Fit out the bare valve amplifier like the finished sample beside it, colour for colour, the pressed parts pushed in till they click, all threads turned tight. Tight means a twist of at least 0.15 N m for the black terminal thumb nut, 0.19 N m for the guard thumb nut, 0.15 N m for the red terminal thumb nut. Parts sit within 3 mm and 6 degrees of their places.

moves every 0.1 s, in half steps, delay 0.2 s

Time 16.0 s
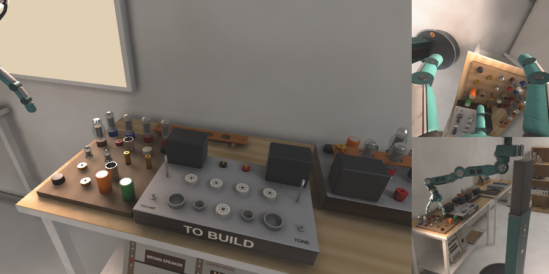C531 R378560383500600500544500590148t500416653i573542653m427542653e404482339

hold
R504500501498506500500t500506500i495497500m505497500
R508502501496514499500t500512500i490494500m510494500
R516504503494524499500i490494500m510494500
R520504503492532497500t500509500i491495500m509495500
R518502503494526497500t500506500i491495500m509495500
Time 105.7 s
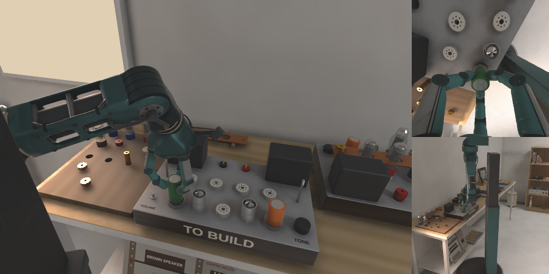C531 R485591356500600500461500408027t500478652i519511652m481511652e415538317

R500512500
R500514500
R500514500
R500512500
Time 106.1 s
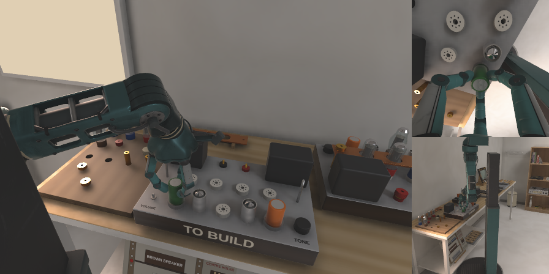C531 R485593356500600500461500408027t500478652i519511652m481511652e416538317

R500516500
R498522500
R498526500
hold
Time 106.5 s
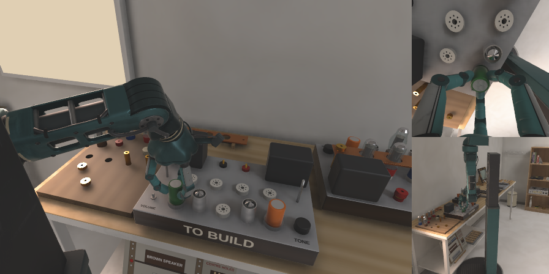C531 R485594356501600501461501408027t500478651i519511652m481511651e416538317

hold
hold
R498518500t500510496i486492494m514492494
R498512500t500499500i499500500m501500500
R498506502i501500500m499500500
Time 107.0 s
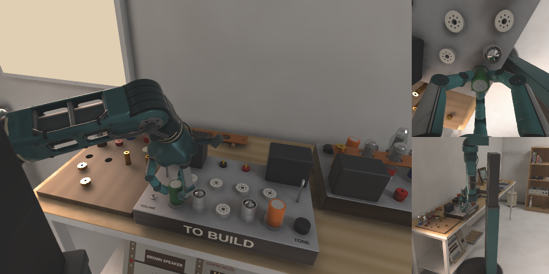C531 R485595356502600501461501408027t500478651i519511651m481511651e415538317

R498502502t500499500i501501500m499501500
Rt500498500i501501500m499501500
R498498500t500497500i501501500m499501500
Rt500497500i502501500m498501500
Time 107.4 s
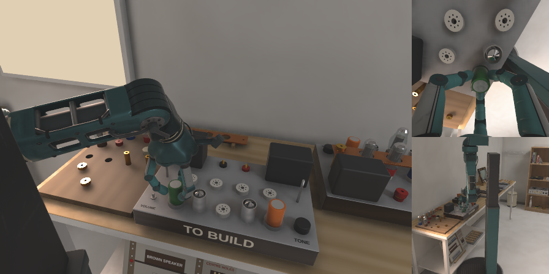C531 R485595356500600500461500408032t500476651i521512652m479512651e415538317

Rt500499500
hold
R502490500t500499500i502501500m499501500
R500478500t500498501i502501500m498501501
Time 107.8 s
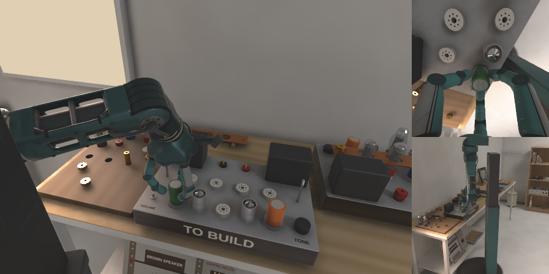C531 R485595356500600500461500408036t500473651i523513652m477513651e415538317

R500458500i502501500
R498444502t500496501i504502500m496502501
R485442516500490500500t500494500i506503500m494503500
R471450532500478500500t500494500m495503500
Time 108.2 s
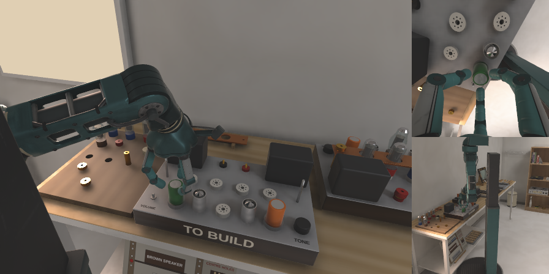C531 R485588356500600500461500408040t500471652i525514652m476514652e415538317

R459466544500470502500
R451478551500464502500
R449488553500462500500
R449492555500462500500
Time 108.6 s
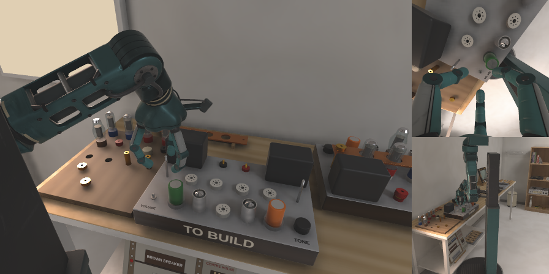C531 R478579363500600500477500403052t500465652i530517652m470517652e417538316

R449496553502464502500
R449496553502464502500
R449496553500462500500
R449496555500462500500
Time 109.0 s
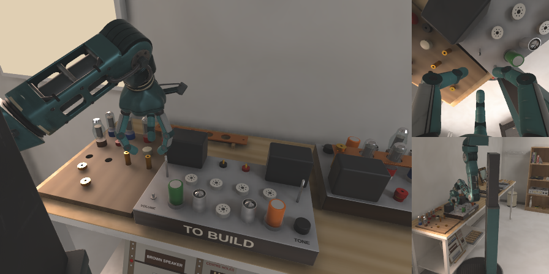C531 R467577374500600500505500400052t500465652i530517652m470517652e421539313

R447498554502462502500
R447498554502462502500
R449498553502464502500
R449498553500464502500
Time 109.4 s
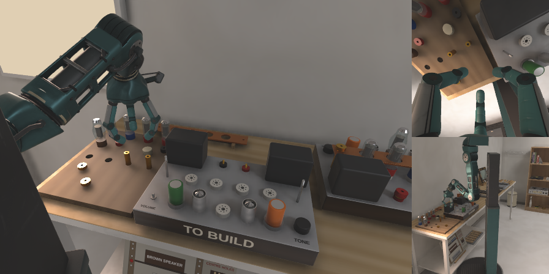C531 R456577386501600500533500406052t500465652i530517652m470517652e428540316

R449496553500462500500
R449496553502462500500
R449498553502464502500
R449498555500464502500
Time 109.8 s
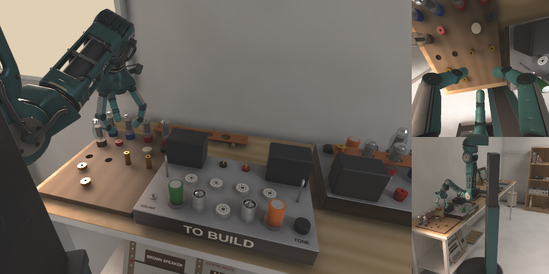C531 R445576398501600500558499419052t500465652i530517652m470517652e433540324

R449498555500462502500
R449498553502462500500
R449498553502464500500
R449498553500464500500
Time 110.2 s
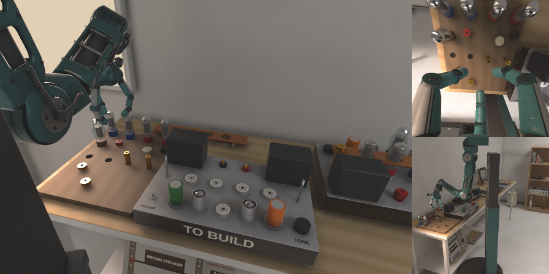C531 R434576410500600500579500438052t500465652i530517652m470517652e435539336

R449500553500462502500
R449504553500462502500
R451510551500464502500
R456514548502468500500
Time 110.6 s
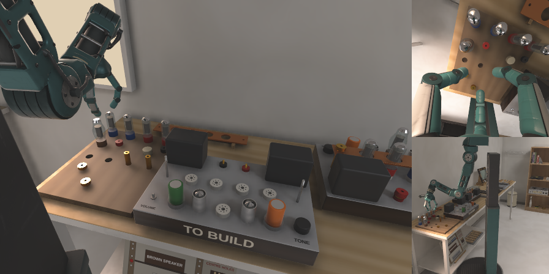C531 R423576421500600500593499462052t500465652i530517652m470517652e435536350

R466522537502476500500
R476526525502482500500
R488522512500490502500
R495516505
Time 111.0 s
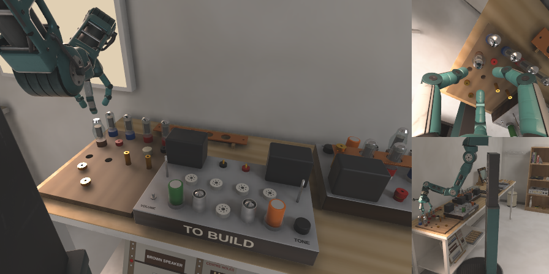C531 R414580431501600500599499483052t500465652i530517652m470517652e432531361

hold
R500502500502500500500
hold
hold
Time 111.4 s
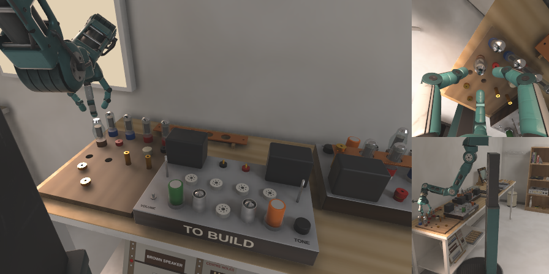C531 R413582432500600500599500486052t500465652i530517652m470517652e432530364

R500508500
R500518500
R498534500
R498548500
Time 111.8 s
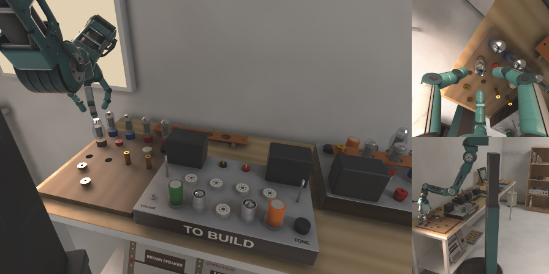C531 R413584432500600500599500486052t500465652i530517652m470517652e432530363

R500554500
R500556500
R500548500
R500540500t500502500i498499500m502499500
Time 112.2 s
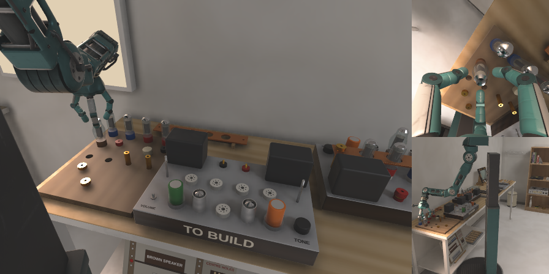C531 R413594432500600500599500486052t500465652i530517652m470517652e432530363

R500526500t500504500i496498500m504498500
R500516500t500504500
Rt500504500i496498500m504498500
Rt500504500i496498500m504498500
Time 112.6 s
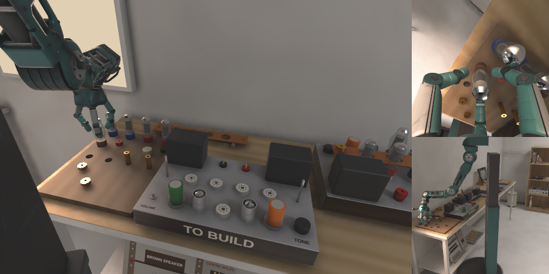C531 R413602432500600500599500486048t500468652i528516652m472516652e432530365

Rt500504500m504498500
Rt500504500i496498500m504498500
Rt500504500i496498500m504498500
Rt500504500i501500500m499500500
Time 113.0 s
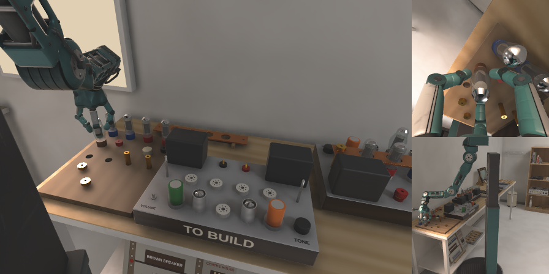C531 R413602432500600500599500486039t500472652i524514652m476514652e432529365

Rt500507497i491495496m509495496
Rt500514494i481489491m520489490
Rt500520490i473484484m528484484
R500490500i474485485m526485485
R502478500
R505458497500502500500
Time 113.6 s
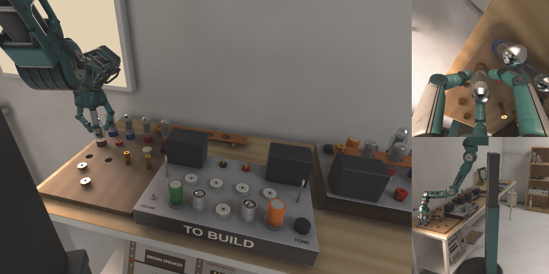C531 R413602432500600500599500486033t500475652i522513652m479512652e432529365

R511442492500506500500
R528438476500514500500
R549442459498522500500
R565450446498528500500
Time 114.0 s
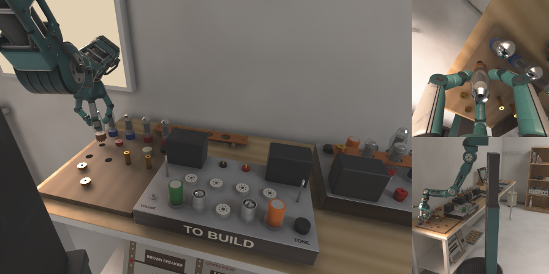C531 R414594431500600501599500484033t500476652i522513652m479512652e432531362

R574458439500534500500
R579464436500536500500
R581468434498536500500
R581470434498536498500
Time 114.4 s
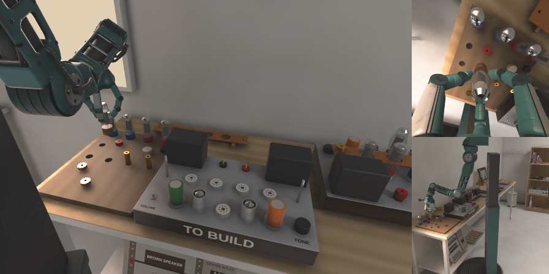C531 R427583420500600501594501465033t500476652i522513652m479512652e436536349

R581470436498538498500
R583470436498538498500
R583470434500538500500
R583472434500538500500
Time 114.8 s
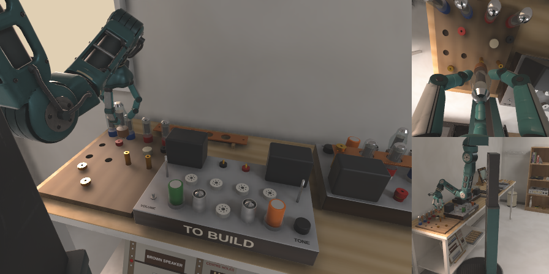C531 R444576406500600500580500441033t500476652i522513652m479512652e437539336

R583472436498538498500
R583474436498536498500
R583478436498536498500
R583486436498538500500
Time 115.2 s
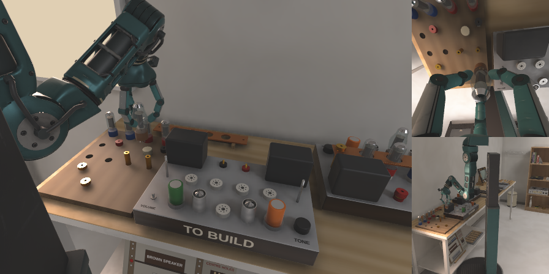C531 R461569391500600501560501420033t500476652i522513652m479512652e437540329

R585494436498538500500
R585502436498538498500
R585510435498538498500
R585516435498538500500
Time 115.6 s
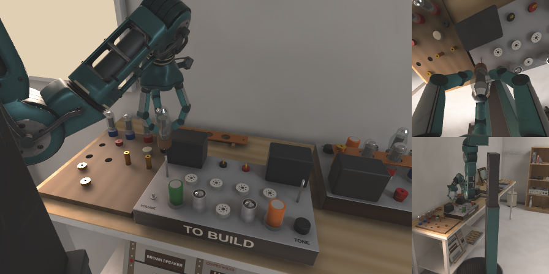C531 R479566377499600501536501407033t500476652i522513652m479512652e438540327

R585518436498536498500
R583524438498536498500
R578528440500536498500m525487486
R565536446500532498500
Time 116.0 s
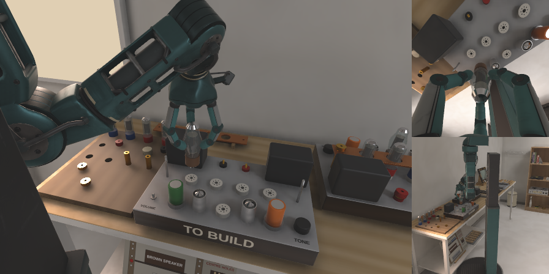C531 R496569363500600500509500400033t500476652i522513652m479512652e442540326

R548542455498526498500
R529544470498518498500m525487486
R515542482498510498500m525487486
R505532493m525487486
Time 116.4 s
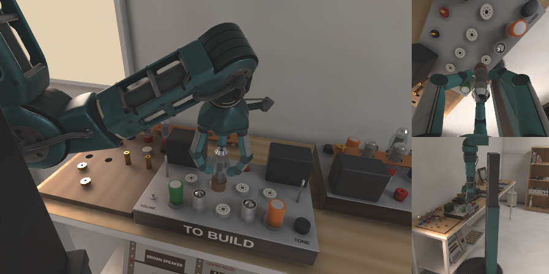C531 R509576351500600500485500401033t500476652i522513652m479512652e445539325

R502520498m525487486
R500508500500500500500m525487486
R500502500m525487486
Rm525487486
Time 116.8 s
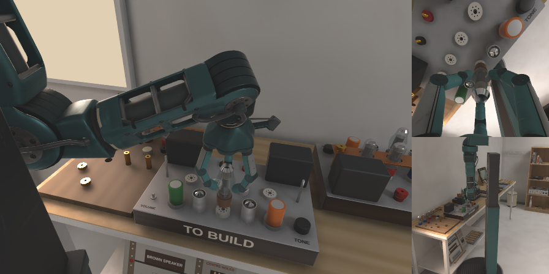C531 R512583349500600500481500402033t500476652i522513652m479512652e444539325

Rm525487486
Rm525487486
Rm525487486
Rm525487486
Rm526487486
Rm526487486
R498504500502500498500m526487486
R496510499m525487486
R496514499m525487486
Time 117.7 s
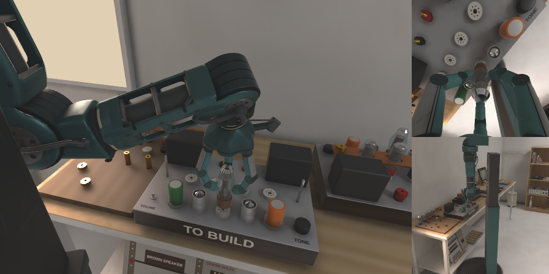C531 R512584349500600500481500402033t500476652i522513652m479512652e444539325

R500514500m526487486
R500514500m526487486
R500516500m526488486
R500518500m526488486
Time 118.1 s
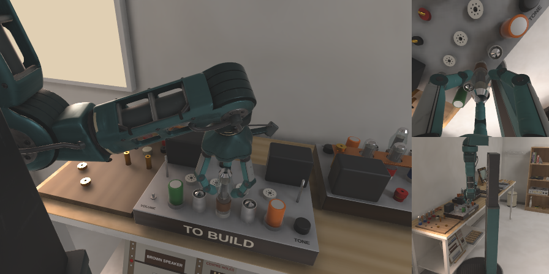C531 R511586349501600501481501402033t500476651i522513651m479512652e443540324

R498520500m526488486
R498526500m525488486
R498528500m525488487
R500522500
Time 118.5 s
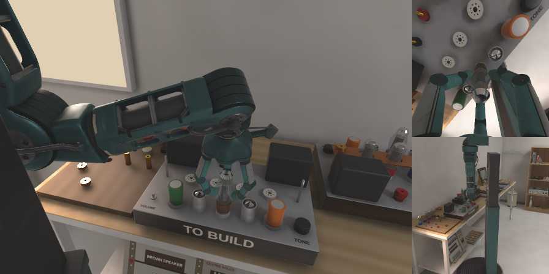C531 R511588349502600501481501402032t500476651i522513651m479512651e442539324

hold
R498520500
hold
Rt500514494i481489491m519489491
R498516500t500505499i493496498m507496498
R498510500t500499500i500500501m500500501
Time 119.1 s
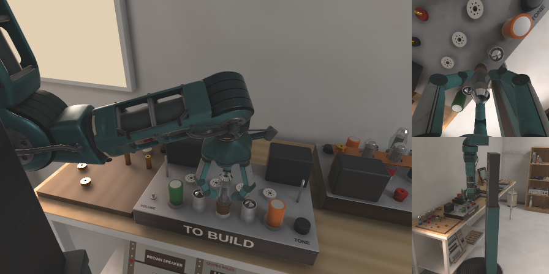C531 R511589349502600501481502402032t500476651i522513651m479512651e442540324

R498506500t500499500i501500500m499501500
R500500500t500499500i501501500m498501500
Rt500498499i501501499m498501499
Rt500496500i503502500m497502500
hold
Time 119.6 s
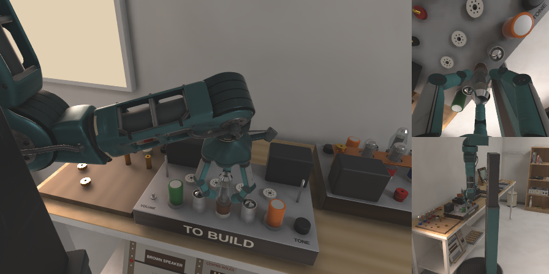C531 R511589349501600501481501402037t500473652i524514652m477513651e442540324

Ri502501500m497502500
R500498500t500498501m497502501
R500488500t500498501i502501501
R500476500t500498501m498501501
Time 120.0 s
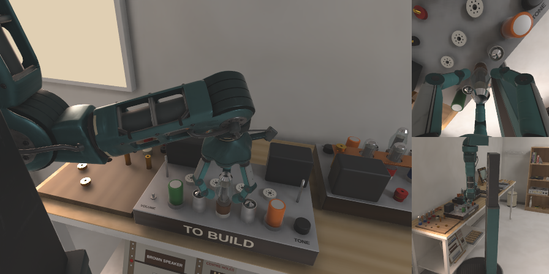C531 R511589349501600501481501402043t500470651i527515652m475515651e442540324

R500454500
R500436502t500499500m499501500
R497430508t500499500
R489436517t500503500i497499500m502499500
